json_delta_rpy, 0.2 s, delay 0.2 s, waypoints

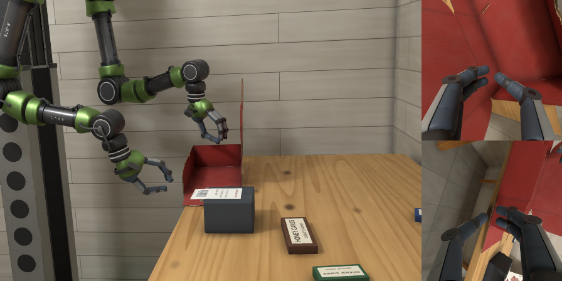R 367 -173 815, 72 41 -56, 41 40 82, 13, tips 0 -16 146, 12 15 147, -12 14 146. L 504 62 898, 54 -26 -80, -68 42 -60, 9, tips 0 13 144, 12 -13 146, -12 -13 146. Base. Camera 673 -1435 1187, -13 97 -19, 99 12 -4

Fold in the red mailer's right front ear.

{"right": {"position": {"x": -0.3, "y": 0.2, "z": 0.7}, "rotation": {"roll": -0.2, "pitch": 0.2, "yaw": 0.3}, "thumb": {"thumb_x": 0.0, "thumb_y": 0.2, "thumb_z": -0.1}, "index": {"index_x": 0.0, "index_y": 0.2, "index_z": 0.3}, "middle": {"middle_x": 0.0, "middle_y": 0.3, "middle_z": 0.1}}, "left": {"position": {"x": 18.2, "y": -10.6, "z": -54.8}, "rotation": {"roll": -3.9, "pitch": -1.3, "yaw": 8.6}, "grip": 0.10, "thumb": {"thumb_x": 0.0, "thumb_y": 2.8, "thumb_z": 1.2}, "index": {"index_x": 0.0, "index_y": -1.6, "index_z": 0.9}, "middle": {"middle_x": 0.0, "middle_y": -1.1, "middle_z": 0.8}}, "base": {"forward": -0.2, "left": 0.0, "turn_left": 0.0}}
